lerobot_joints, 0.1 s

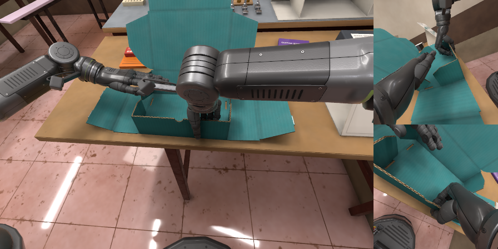R joints 116 -2 -101 93 83 -75 83, 439 131 798, -30 -7 -95, 92 22 -31, 0, tips 14 32 122, 20 45 124, 3 46 123, -12 45 121, -27 49 110. L joints 68 77 -57 90 143 -70 -65, 467 318 816, -9 -45 -89, -38 84 -39, 30, tips 56 -104 74, 27 -144 97, 4 -154 102, -18 -145 98, -39 -123 86. Torso joints 139. Base. Head 21 41. Camera 185 33 1202, 53 27 -80, 35 -93 -8
{"right_j1.pos": 116.3, "right_j2.pos": -2.0, "right_j3.pos": -100.7, "right_j4.pos": 92.7, "right_j5.pos": 83.4, "right_j6.pos": -75.5, "right_j7.pos": 83.2, "right_grip.pos": 0, "right_thumb_x.pos": 13.9, "right_thumb_y.pos": 31.9, "right_thumb_z.pos": 122.0, "right_index_x.pos": 20.3, "right_index_y.pos": 45.3, "right_index_z.pos": 123.7, "right_middle_x.pos": 3.5, "right_middle_y.pos": 46.2, "right_middle_z.pos": 123.4, "right_ring_x.pos": -12.5, "right_ring_y.pos": 45.3, "right_ring_z.pos": 120.7, "right_little_x.pos": -27.3, "right_little_y.pos": 48.9, "right_little_z.pos": 109.5, "left_j1.pos": 68.1, "left_j2.pos": 76.6, "left_j3.pos": -57.2, "left_j4.pos": 90.3, "left_j5.pos": 142.6, "left_j6.pos": -70.0, "left_j7.pos": -64.8, "left_grip.pos": 31, "left_thumb_x.pos": 55.8, "left_thumb_y.pos": -103.8, "left_thumb_z.pos": 74.3, "left_index_x.pos": 26.6, "left_index_y.pos": -143.6, "left_index_z.pos": 96.7, "left_middle_x.pos": 3.8, "left_middle_y.pos": -153.5, "left_middle_z.pos": 102.1, "left_ring_x.pos": -18.0, "left_ring_y.pos": -144.7, "left_ring_z.pos": 97.8, "left_little_x.pos": -38.9, "left_little_y.pos": -122.7, "left_little_z.pos": 85.8, "t1.pos": 138.8, "forward.pos": 0.0, "left.pos": 0.0, "turn_left.pos": 0.0, "pan.pos": 21.1, "tilt.pos": 41.0}

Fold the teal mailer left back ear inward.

{"right_j1.pos": 115.9, "right_j2.pos": -2.3, "right_j3.pos": -100.5, "right_j4.pos": 91.4, "right_j5.pos": 85.0, "right_j6.pos": -76.2, "right_j7.pos": 81.9, "right_grip.pos": 0, "right_thumb_x.pos": 16.0, "right_thumb_y.pos": 53.2, "right_thumb_z.pos": 114.8, "right_index_x.pos": 18.3, "right_index_y.pos": 20.4, "right_index_z.pos": 107.8, "right_middle_x.pos": 5.6, "right_middle_y.pos": 36.3, "right_middle_z.pos": 117.1, "right_ring_x.pos": -10.9, "right_ring_y.pos": 41.6, "right_ring_z.pos": 119.2, "right_little_x.pos": -27.2, "right_little_y.pos": 48.8, "right_little_z.pos": 109.5, "left_j1.pos": 66.0, "left_j2.pos": 78.2, "left_j3.pos": -57.5, "left_j4.pos": 92.6, "left_j5.pos": 143.5, "left_j6.pos": -68.3, "left_j7.pos": -65.8, "left_grip.pos": 31, "left_thumb_x.pos": 56.2, "left_thumb_y.pos": -103.4, "left_thumb_z.pos": 74.7, "left_index_x.pos": 26.8, "left_index_y.pos": -142.9, "left_index_z.pos": 97.2, "left_middle_x.pos": 3.9, "left_middle_y.pos": -152.9, "left_middle_z.pos": 102.5, "left_ring_x.pos": -18.1, "left_ring_y.pos": -144.7, "left_ring_z.pos": 97.8, "left_little_x.pos": -40.5, "left_little_y.pos": -123.5, "left_little_z.pos": 83.1, "t1.pos": 138.2, "forward.pos": 0.0, "left.pos": 0.1, "turn_left.pos": 0.0, "pan.pos": 20.9, "tilt.pos": 41.1}
